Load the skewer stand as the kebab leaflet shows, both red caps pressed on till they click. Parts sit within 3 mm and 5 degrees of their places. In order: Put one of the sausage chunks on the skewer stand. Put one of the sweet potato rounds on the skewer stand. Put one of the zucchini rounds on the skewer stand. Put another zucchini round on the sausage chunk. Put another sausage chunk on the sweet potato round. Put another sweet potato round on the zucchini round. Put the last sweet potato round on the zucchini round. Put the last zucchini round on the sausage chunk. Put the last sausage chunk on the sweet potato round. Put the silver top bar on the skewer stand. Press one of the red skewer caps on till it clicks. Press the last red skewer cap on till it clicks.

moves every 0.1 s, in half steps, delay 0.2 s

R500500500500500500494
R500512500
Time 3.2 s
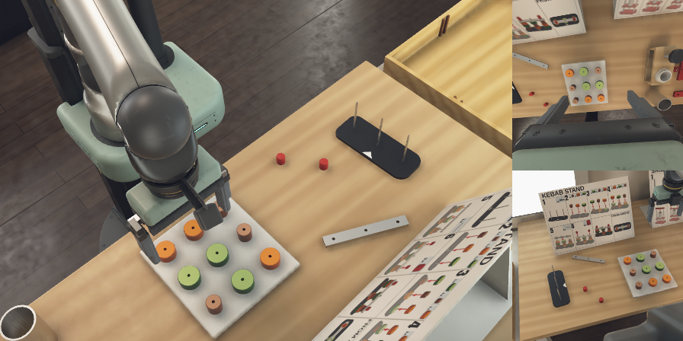C555 R468672346500600500423500436110e426607426

R501532498500500500493
R501546498
R501552498500500500494
R501554498
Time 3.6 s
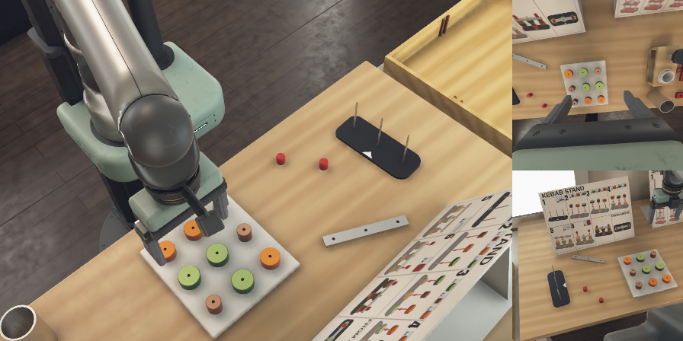C555 R468678346500600500423500436097e426607426

R502554497500500500493
R502554497
R501552498500500500493
R501552498
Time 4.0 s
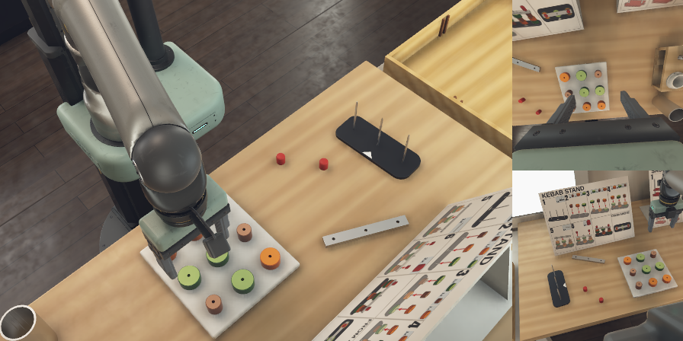C555 R468690346500600500423500436084e427609423

R500554497500500500493
R500554497
R500552497500500500493
R502552497
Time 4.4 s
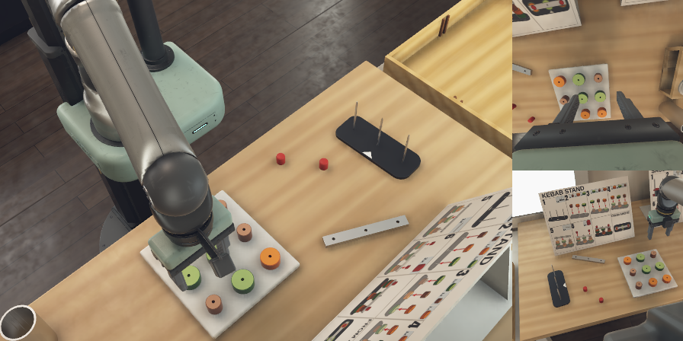C555 R468702345500600500423500436070e428610419

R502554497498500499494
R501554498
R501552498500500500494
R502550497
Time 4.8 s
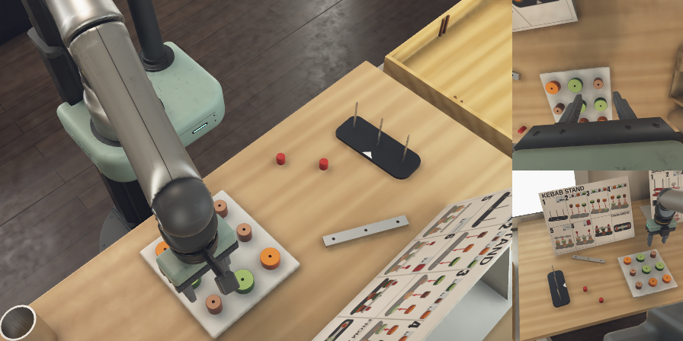C555 R469714345500600500423500436057e430613415

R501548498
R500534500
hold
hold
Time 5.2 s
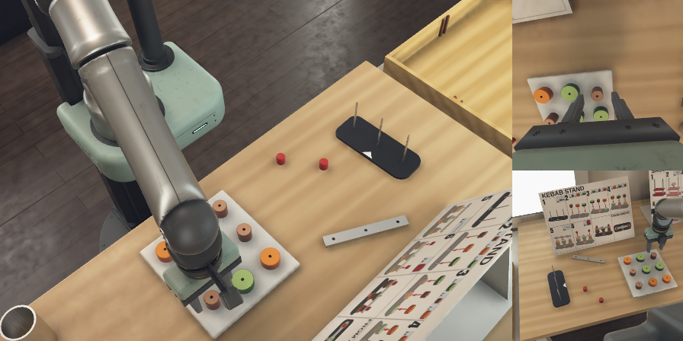C555 R469723344500600500423500436051e432615410

R499500502
R494502513
R490502525
R488502531
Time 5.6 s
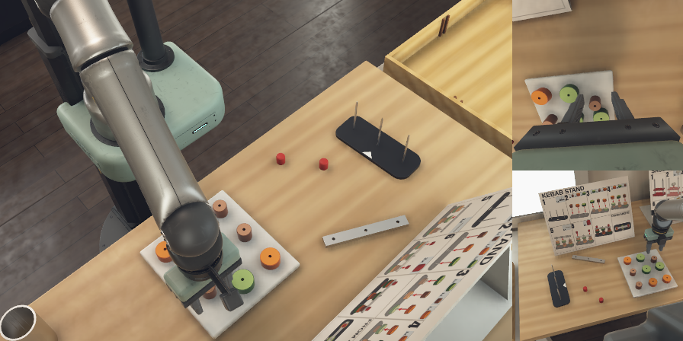C555 R468724345500600500423500436051e431615411

R488504528
R492502517
hold
hold
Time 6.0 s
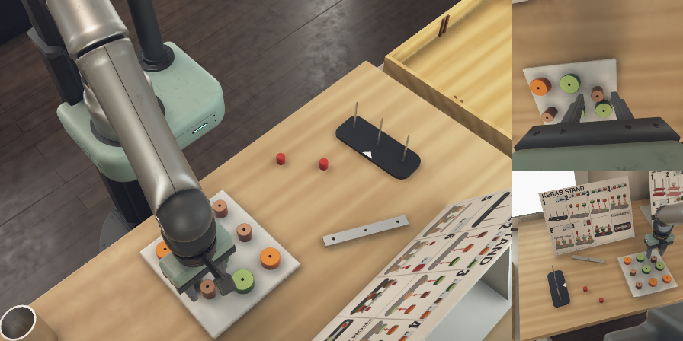C555 R466724351500600500423500436051e430613415

R500522500
R502540501
R500534500
R500516500500500500471
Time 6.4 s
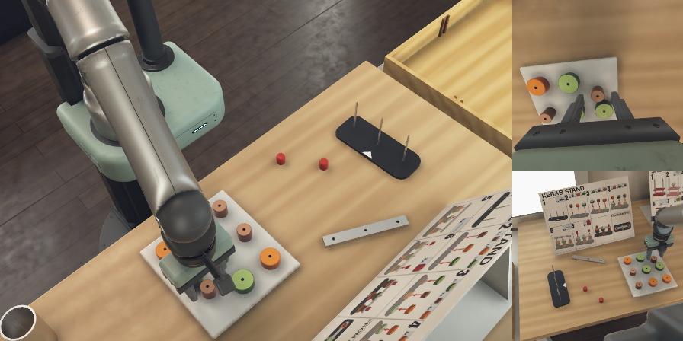C555 R466729351500600500423500436051e431614412

R500508500
R500506500
hold
hold
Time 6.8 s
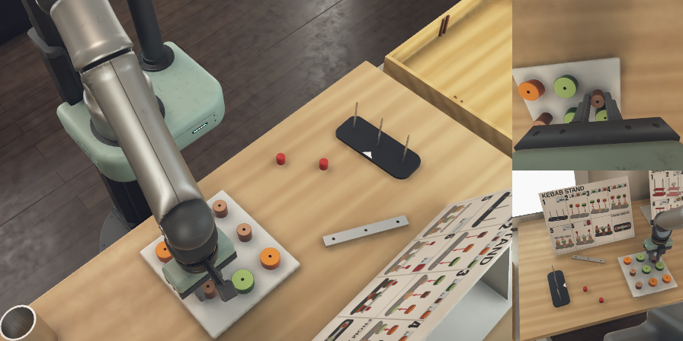C555 R466731351500600500423500436025e431615411

R502474501
R505442507
R523426529
R543434552
R558452569
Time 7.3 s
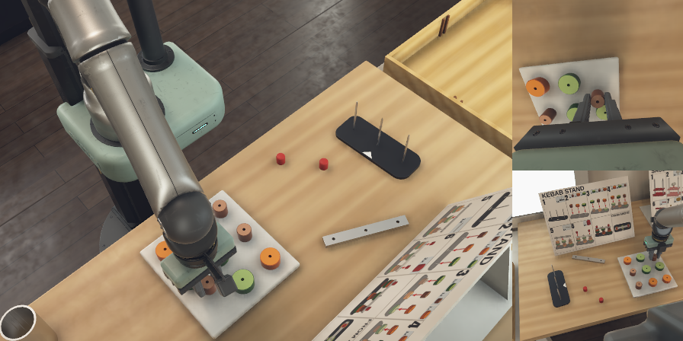C555 R467723352500600500423500436025e430611418

R566470578500500500500
R569478583
R568478585
R568478582
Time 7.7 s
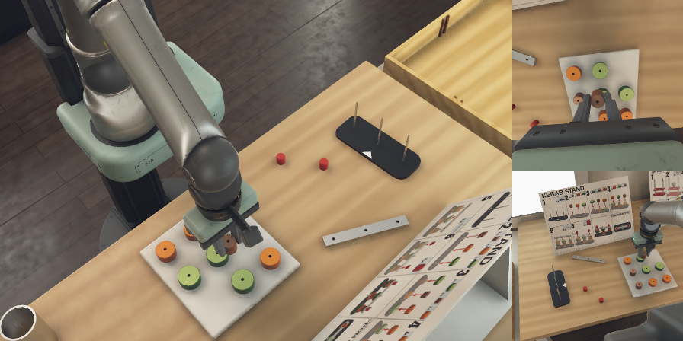C555 R480713368500600500423500436025e432607429

R569478583
R569478583
R569480583
R569482583
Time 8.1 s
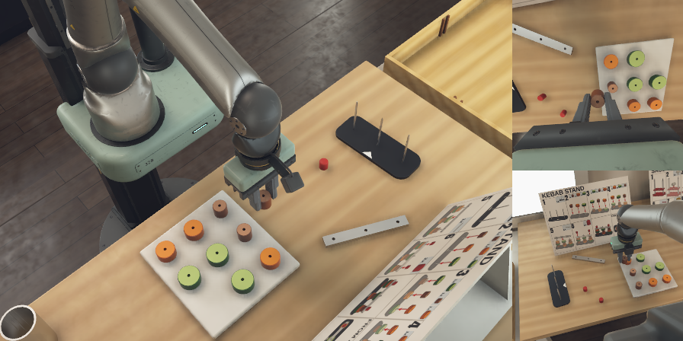C555 R495708387500600500423500436025e433605436

R569484583
R569486583
R569488583
R570492586
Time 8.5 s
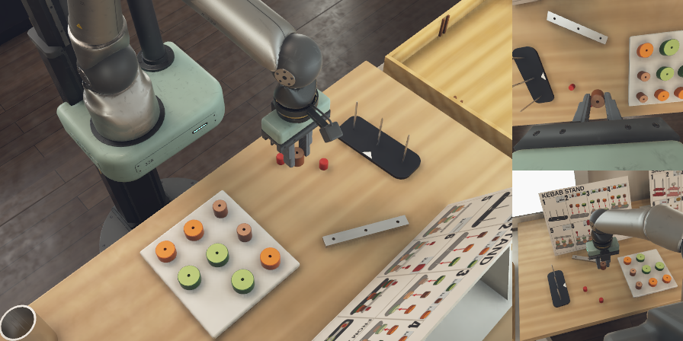C555 R510705405500600500423500436025e437606439

R571494584e536512493
R571494584
R568494582
R558496572
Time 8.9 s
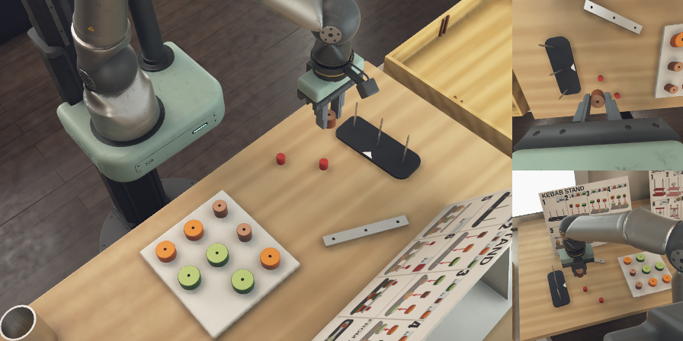C555 R526703424500600500423500436025e445608439

R546496554
R525498530
hold
R500500500
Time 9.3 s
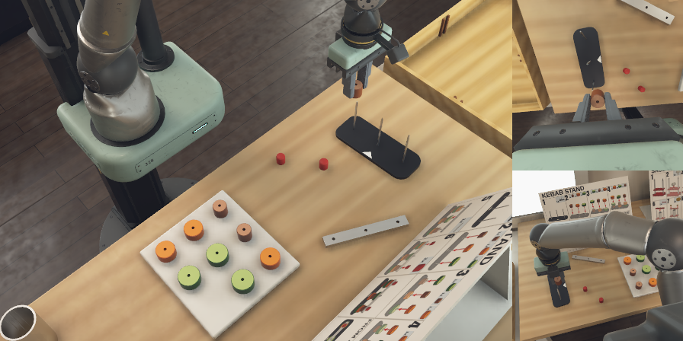C555 R537702438500600500423500436025e453611439

hold
R500504500
R500526500
R500546500
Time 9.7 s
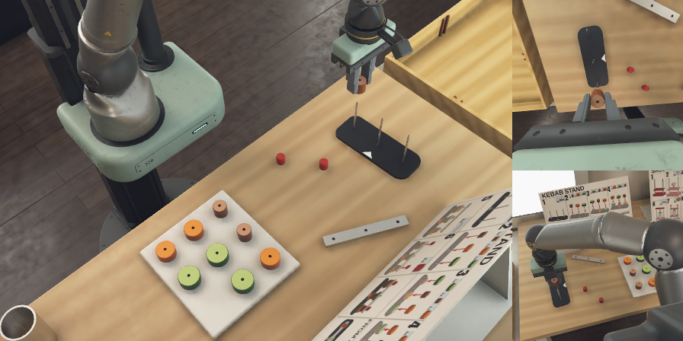C555 R537702439500600500423500436025e453611439

R500546500
R500538500
R500546500
R500560500
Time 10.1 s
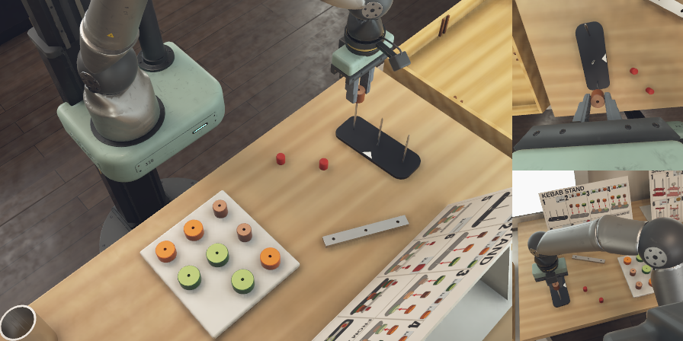C555 R537710439500600500423500436025e456613438

R500570500
R500572500
R500560500
R500544500
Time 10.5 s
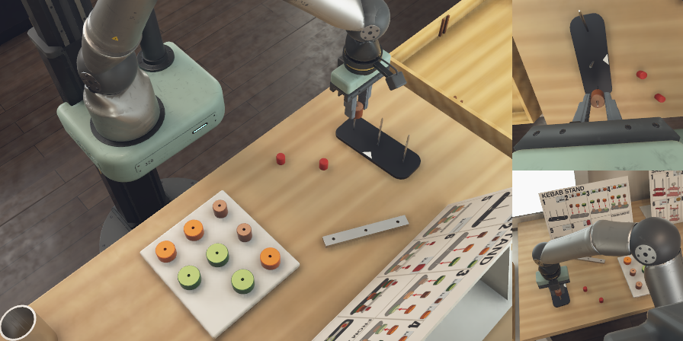C555 R537724439500600500423500436025e463617436

R499524502
hold
hold
hold
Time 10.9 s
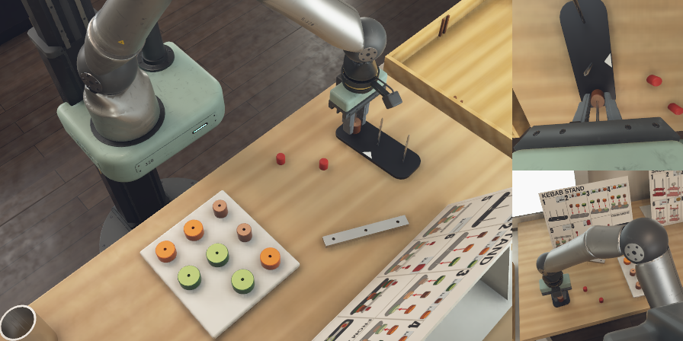C555 R537732439500600500423500436025e465618435

R501500498500500500514
hold
R500500500
hold
hold
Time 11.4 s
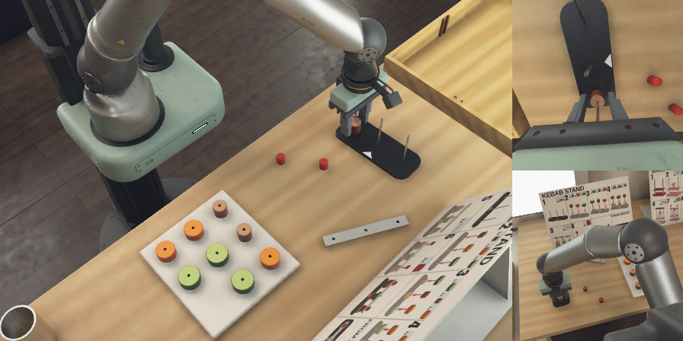C555 R537732439500600500423500436039e466619435

hold
R500470500
R500438500
R500414500
R498404496
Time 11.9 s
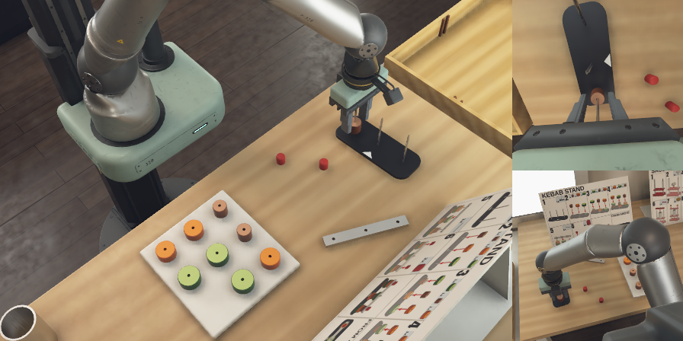C555 R537725439500600500423500436039e462616436

R486412479
R474432456500500500503
R459466432
R448496418
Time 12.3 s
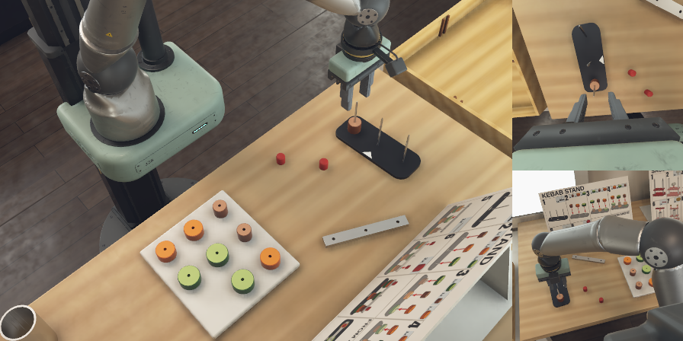C555 R534707434501600500423500436042e452611439

R444510410
R444510410499500502503
R446510411
R447510409500500500500e476498476
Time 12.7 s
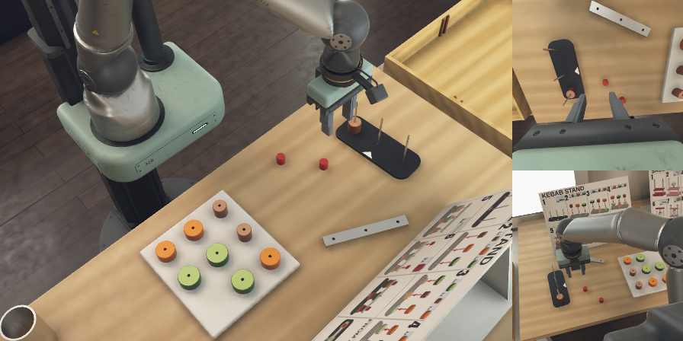C555 R523707415500600500423500436045e444608436

R444508410
R444508410500500500504
R446508411
R445510408
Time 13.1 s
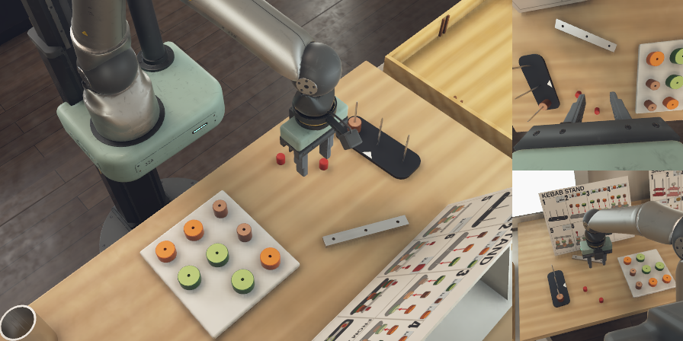C555 R511709395501600500423501436049e440608431

R444510410
R446516414499500502503
R451536420
R459556432
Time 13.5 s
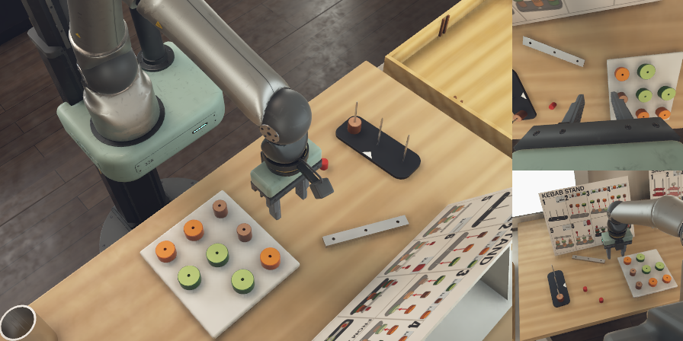C555 R499712375500600500424500436052e437610425

R475564457
R488560483
R497536498
hold
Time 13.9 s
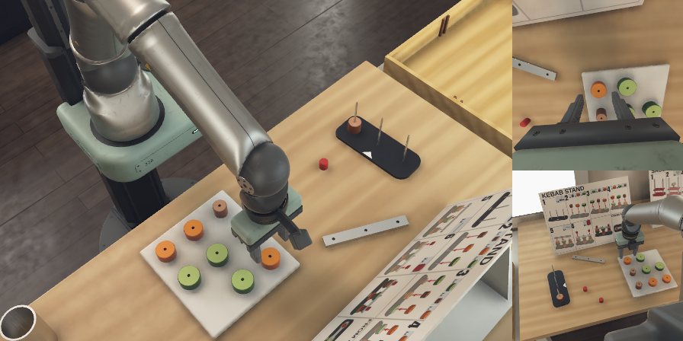C555 R493725365500600500424500436052e439614416

R500500500
hold
R500500500
hold
R500508500
R502524501
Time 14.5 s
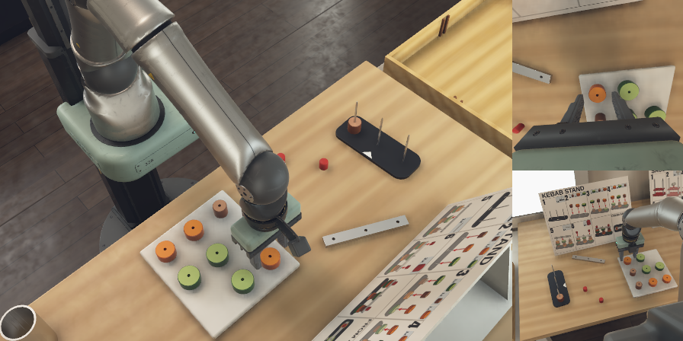C555 R493726365500600500423500436052e439614415

R502528501
R500518500
R500508500500500500479
R500506500
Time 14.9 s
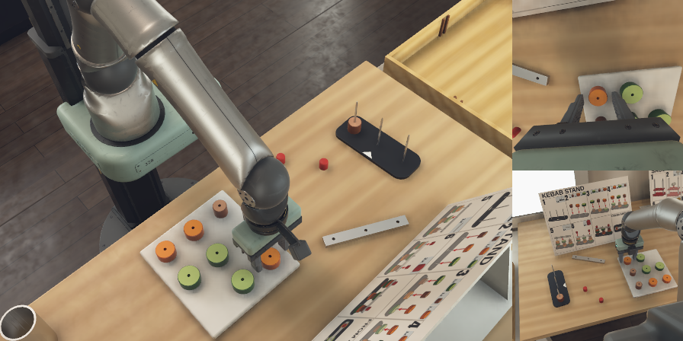C555 R493730365500600500424500436052e441616413

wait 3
R500502500500500500495
hold
hold
R500472500500500500507
R503442505
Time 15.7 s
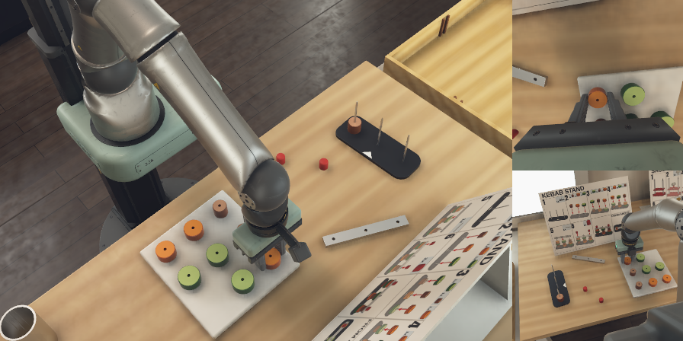C555 R493731365500600500424500436035e441616413

R520426523
R539428544
R554440561
R562456570
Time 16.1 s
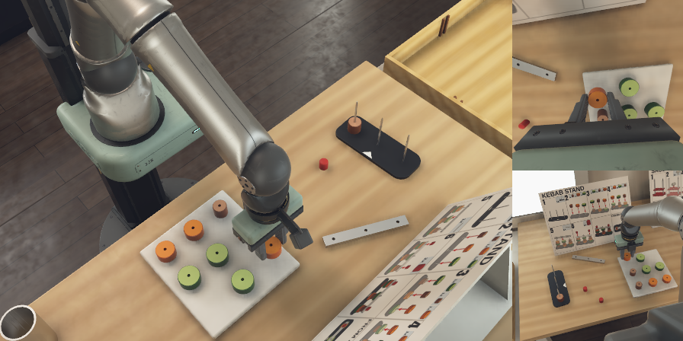C555 R496719369500600500423500436035e439611421

R568466575
R567468576
R568468575
R570470576
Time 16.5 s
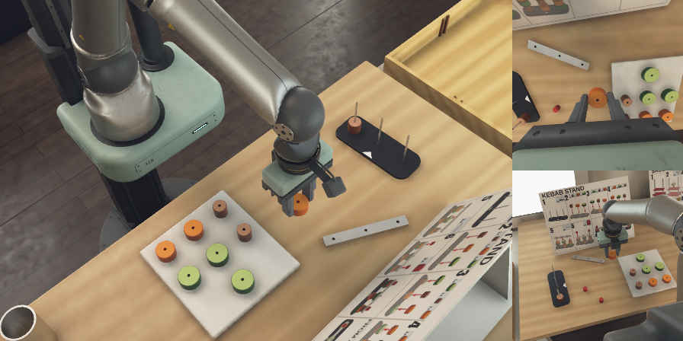C555 R510709384500600499424499436035e442610428

R569472577e521504509
R569476577
R570482576
R570486579
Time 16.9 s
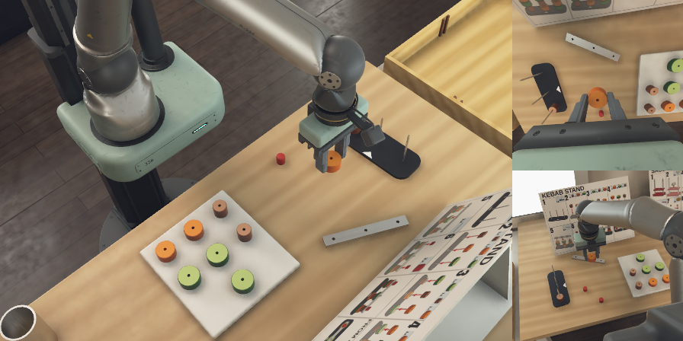C555 R525703401500600500424499436035e447611431

R570488579
R570490576
R560494566
R544496550
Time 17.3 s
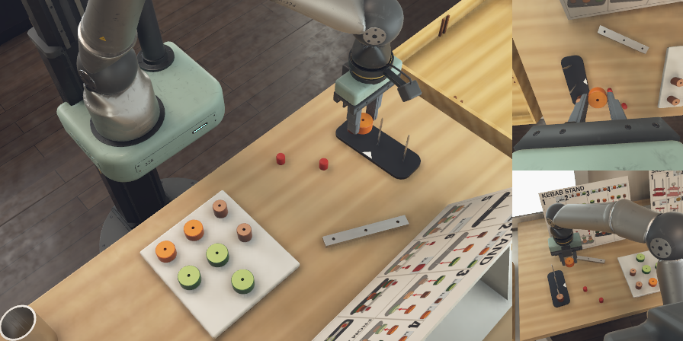C555 R540699419499600500424499436035e457614433

R523498529
R508500509
hold
hold
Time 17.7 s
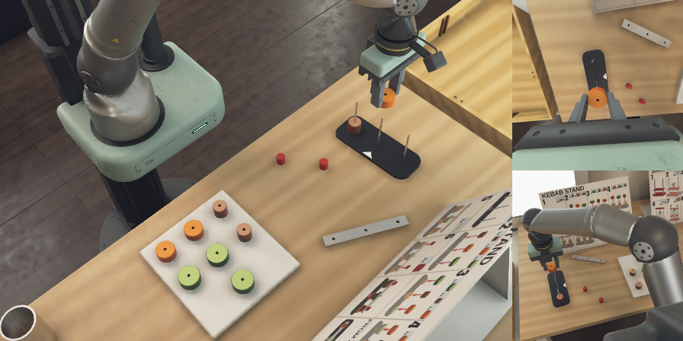C555 R548699428500600500424499435035e461616434

R500530500
R500558500
R501560498
R498550499
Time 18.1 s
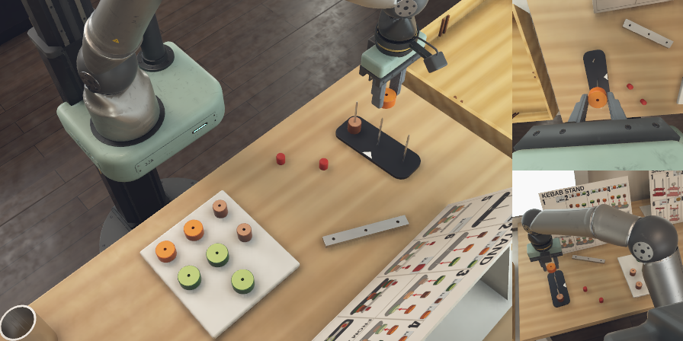C555 R548703428500600500424500436035e463617434

R500552500
R500560500
R500570500
R500572500
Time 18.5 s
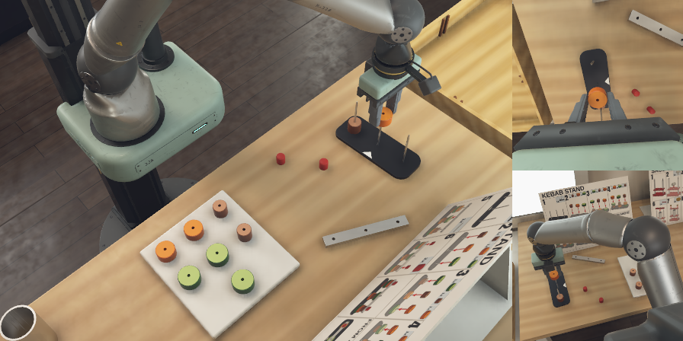C555 R548715428500600500424500435035e467620432

R500566500
R499550502
R499526502
hold
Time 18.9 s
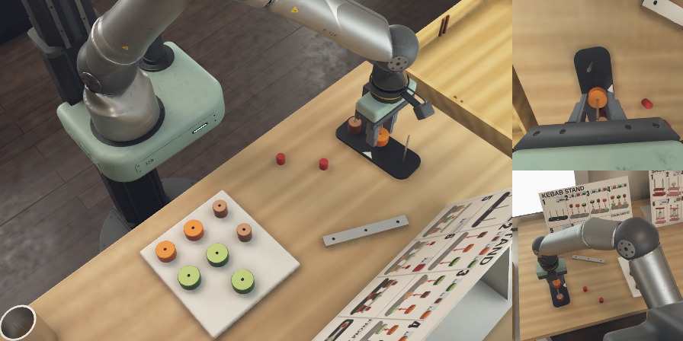C555 R548730428500600500424500435035e472624430

hold
R500500500500500500513
hold
hold
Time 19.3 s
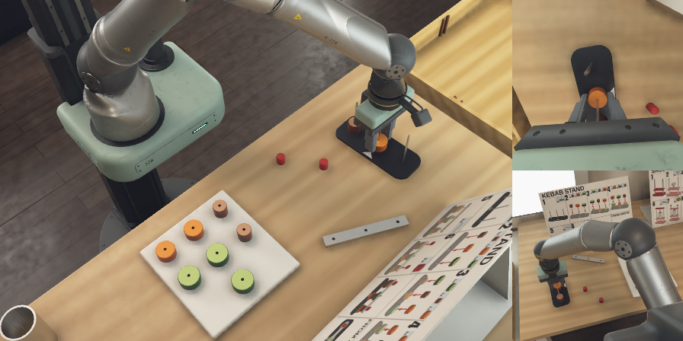C555 R548732428500600500424500436037e472625430

hold
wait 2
R501470498
R501438498e473480502
R500412500
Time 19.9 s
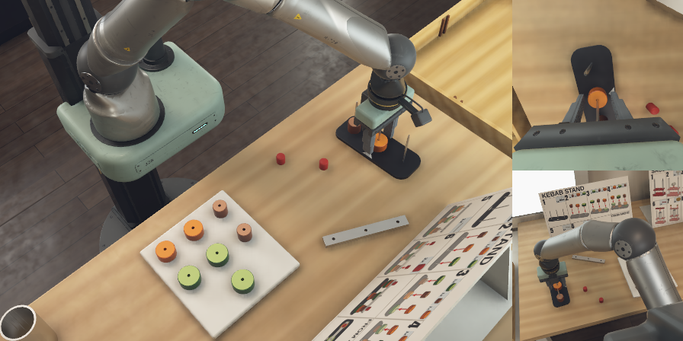C555 R548730428500600500424500435048e471624431

R495402496
R478412485
R458432469
R436466452
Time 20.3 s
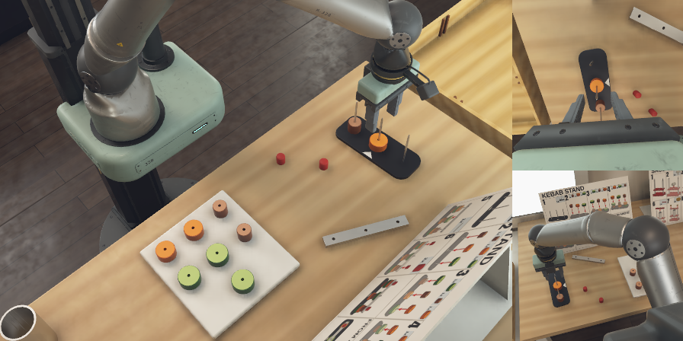C555 R546710426500600500424500436048e463617432

R422494441500500500503
R416508436
R414510437
R413508436
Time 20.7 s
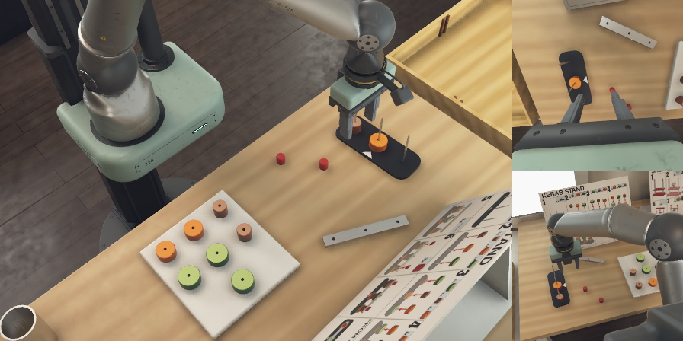C555 R530706414500600500424500436051e450611433

R414508434
R416508436
R416508436500500500503
R414508437
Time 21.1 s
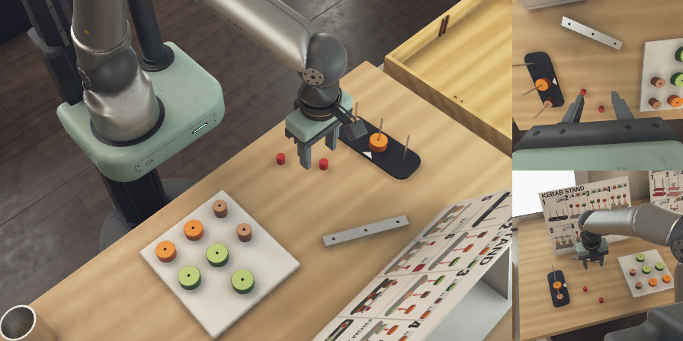C555 R511708400501600500424500435051e439607434

R414508437
R414508437
R413508436
R414510434
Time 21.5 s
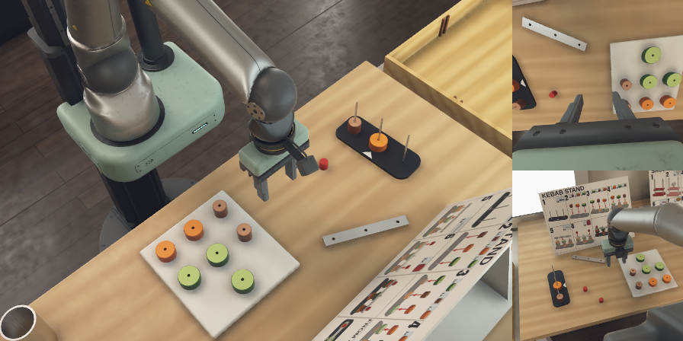C555 R493710386501600500424501435054e432605435

R417514437
R424534445
R436554452
R461564469
